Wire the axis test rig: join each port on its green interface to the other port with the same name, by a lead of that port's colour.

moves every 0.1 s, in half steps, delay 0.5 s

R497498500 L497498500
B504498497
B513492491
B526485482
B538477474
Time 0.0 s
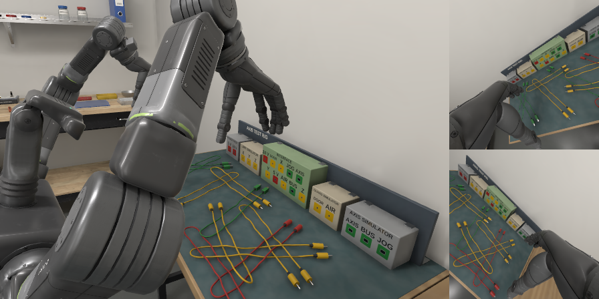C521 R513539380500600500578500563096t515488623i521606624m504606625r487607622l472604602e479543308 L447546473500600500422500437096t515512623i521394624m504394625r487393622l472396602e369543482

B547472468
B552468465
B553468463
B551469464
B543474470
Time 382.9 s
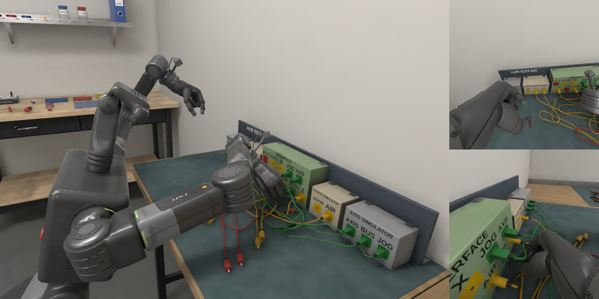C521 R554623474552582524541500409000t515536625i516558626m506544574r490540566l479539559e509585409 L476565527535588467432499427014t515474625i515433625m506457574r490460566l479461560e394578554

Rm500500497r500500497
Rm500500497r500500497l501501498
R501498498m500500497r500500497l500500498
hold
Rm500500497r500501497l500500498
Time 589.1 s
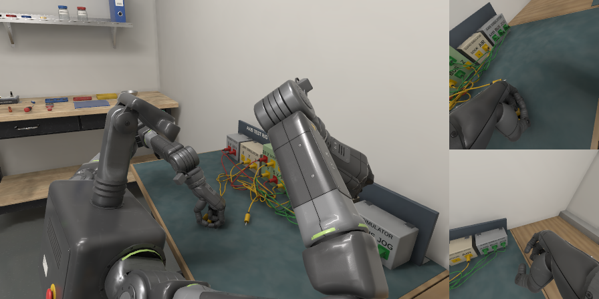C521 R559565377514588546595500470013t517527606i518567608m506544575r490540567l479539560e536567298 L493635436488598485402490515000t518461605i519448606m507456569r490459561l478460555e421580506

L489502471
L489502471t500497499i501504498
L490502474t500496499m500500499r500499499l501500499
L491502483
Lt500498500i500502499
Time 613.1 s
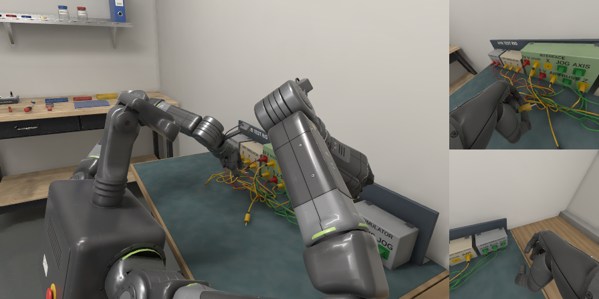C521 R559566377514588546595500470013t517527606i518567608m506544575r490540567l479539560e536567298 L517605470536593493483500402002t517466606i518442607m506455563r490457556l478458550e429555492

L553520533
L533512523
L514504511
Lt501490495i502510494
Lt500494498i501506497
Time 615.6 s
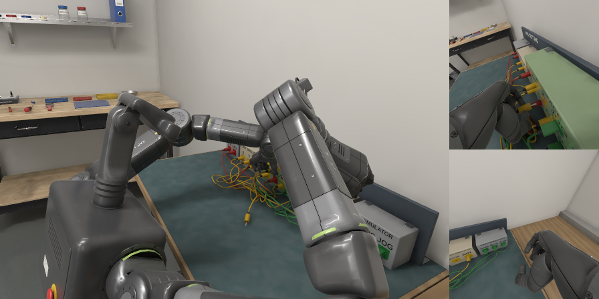C521 R558565377514588546595500470013t517527606i518567608m506544575r490540567l479539560e536567299 L545613491532593518550500413003t518466606i518442608m506455563r490457556l478458550e465565472

hold
Lt502492497i502508496
Lt502491496i502510495
L499498502t502489495i502511494
Lt502488494i502512493
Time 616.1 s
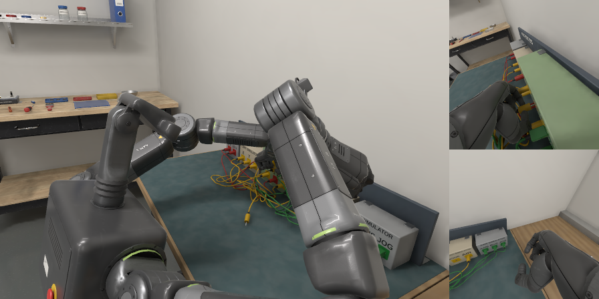C521 R558565377514588546595500470013t517527606i518567608m506544575r490540567l479539560e536567299 L550613493531594517550500413003t517466606i518441608m506455563r490457556l478458550e469568469

Lt503486493i503513492
Li503514492
Lt503486493
hold
hold
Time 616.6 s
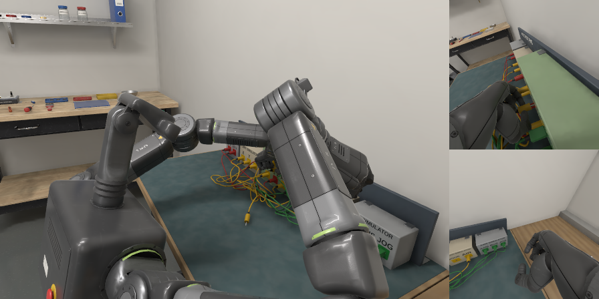C521 R558565377514588546595500470013t517527606i518567608m506544575r490540567l479539560e536567299 L550613493531593517550500413002t517466606i518442608m506455563r490457556l478458550e469569469

L503498502500498500500t503480488i504519487l500500501
L508498503500496500500t504477486i505521485
Re502500501 L512500504500496500500t504476485i505523484e521524486
L513500503e520524487
L513500503t505477485e519524489
L515500504e520524487
L518502503
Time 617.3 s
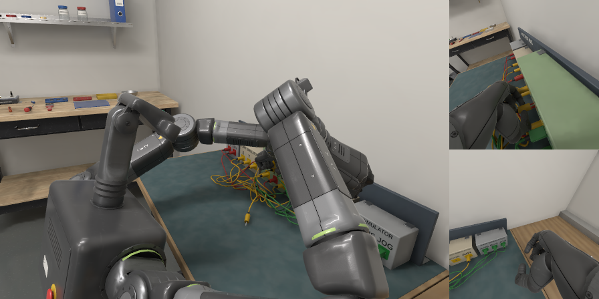C521 R558565377514588546595500470013t517527606i518567608m506544575r490540567l479539560e536567299 L550613493531594518550500414002t517465605i518442607m506455563r490457556l478458551e469569469

L519502505
hold
hold
hold
hold
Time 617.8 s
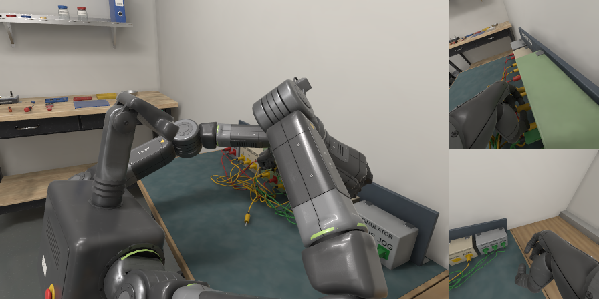C521 R558565377514588546595500470013t517527606i518567608m506544575r490540567l479539560e536568299 L552613494530594518552500415001t515464605i518441607m506455563r490457556l478458551e473573467

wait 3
L504500501
L496500502t505483490i504519489e499504512
L496500502t501494497i501507497e497510513
L497500500t499500500i500500501e500510507
Lt499501500i500499500e504510501
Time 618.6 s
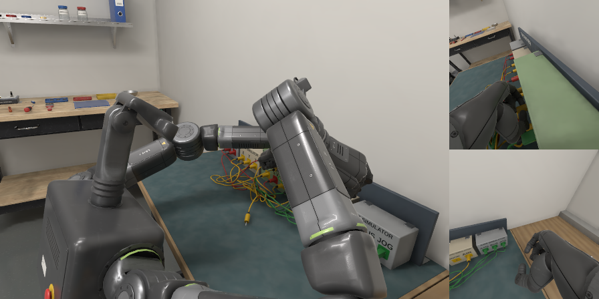C521 R558565377514588546595500470013t517527606i518567608m506544575r490540567l479539560e536568299 L553613495530593518552499415000t514463605i518441608m506455563r490457556l478458551e474575466

Lt500502500i500499500
L496500499t500502500i500498499
L495498496t501505501i500496499m500501502r500501501l500501501
L489486494t502506502m500501506r500500503l500500503
L483472489t502506501m500501507r500500504l500500503
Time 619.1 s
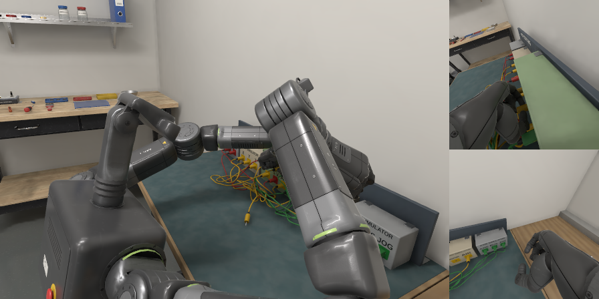C521 R559566377514588546595500470013t517527606i518567608m506544575r490540567l479539560e536567298 L553613495531593518552500415002t514465605i518440609m506455563r490457556l478458551e473575468

L466460479t502509501i499496501m500501507r500501503l501501503
L454458472t502509500i499497500m500500505r500504504l502503504
L447466474t501502500m500500504r500503504l501502504
L453476479t500498500l501501503
L470486487r500500502e484486511
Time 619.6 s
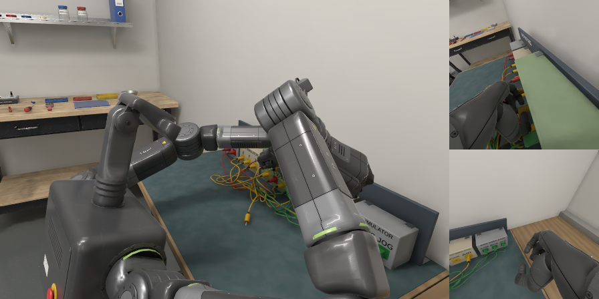C521 R559566377514588546595500470013t517527606i518567608m506544575r490540567l479539560e536567299 L552612495530594518552499415006t515468606i518436607m506456565r490457557l478459552e472576469

Lr500500502l500500501e496490499
L496498499l500500501
Lr500499501
Lr500499501
hold
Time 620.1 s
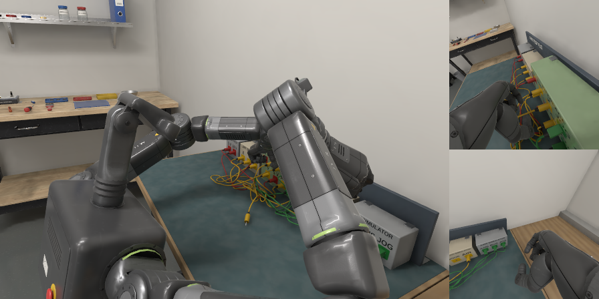C521 R558565377514588546595500470013t517527606i518567608m506544575r490540567l479539560e536567298 L543604489531593518552500414016t518475607i517433607m506457573r490461564l479461558e465570475

hold
hold
L483494479504500495500e486478499
L467492454507498488500e474456498
L459488425514498478500e469444491
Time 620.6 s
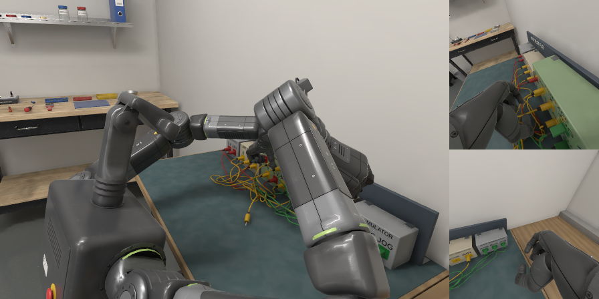C521 R559565377514588546595500470013t517527606i518567608m506544575r490540567l479539560e536567298 L542604489530594518552500414014t517473607i517433607m506457574r490460566l479461559e464568476

L461488409516496472500e475438473
L470492411516498477500e490454467
L482494428511498483500e502472468
L492496458505500491500
hold
L496498499
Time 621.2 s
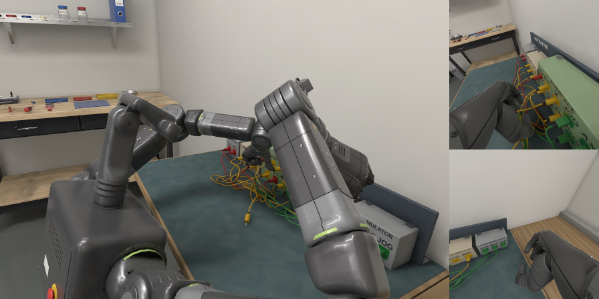C521 R559565377514588546595500470013t517527606i518567608m506544575r490540567l479539560e536567299 L538603482537590523553500415014t517473607i517433607m506457574r490460566l479461559e460561476

L497498500500500500500
hold
Lt500500501i500499502
Lt500506509i498492511
Lt500520517i497477517
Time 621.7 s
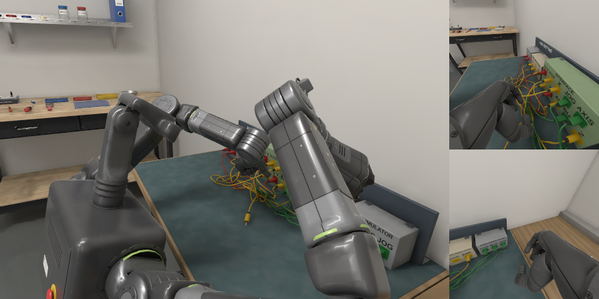C521 R559566377514588546595500470013t517527606i518567608m506544575r490540567l479539560e536567299 L534601467548582531553500415014t517473607i517433607m506457574r490460566l479461559e458554470

Lt499531515i498470513
Lt500531507i500476505
Lt498519500i501486499
Lt498508498
Li500498499
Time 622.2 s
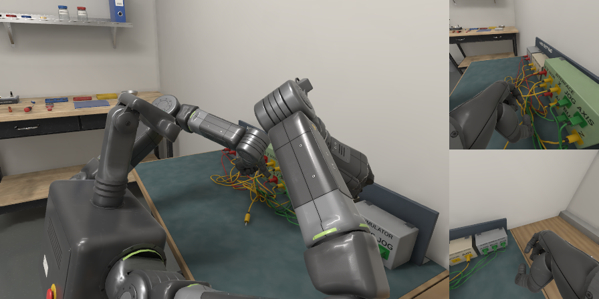C521 R559565377514588546595500470013t517527606i518567608m506544575r490540567l479539560e536567299 L534601467548582531553500415017t517475609i517430612m506457574r490460566l479461559e458554470

Li500497499
Lt500501500
Lt500491502i500504501
Lt500485502i500511501
Lt500485501i500512501
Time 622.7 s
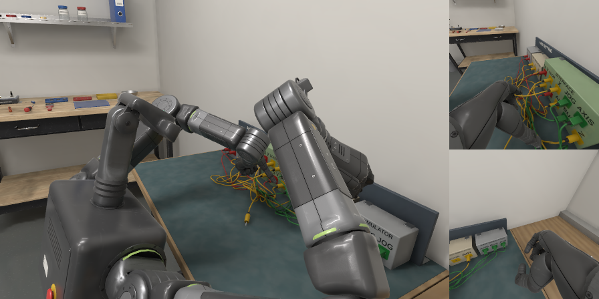C521 R559565377514588546595500470013t517527606i518567608m506544575r490540567l479539560e536567299 L534601467548582531553500415069t516511623i515397625m506457574r490460566l479461559e458554470

Lt500490500i500508499
Lt500491499i500508499
Lt500488500i500510500
Lt500488500i500512500
Lt500489500i500512500
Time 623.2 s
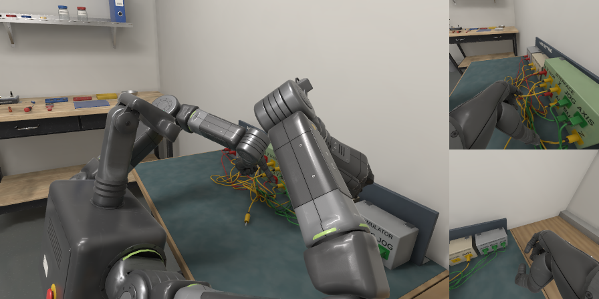C521 R559565377514588546595500470013t517527606i518567608m506544575r490540567l479539560e536567299 L534601467548582531553500415059t515504625i515403626m506457574r490460566l479461559e458554470

Lt500491500i500512500
Lt500492500i500511500
Lt500493500i500505500
Lt500497500i500504500
hold
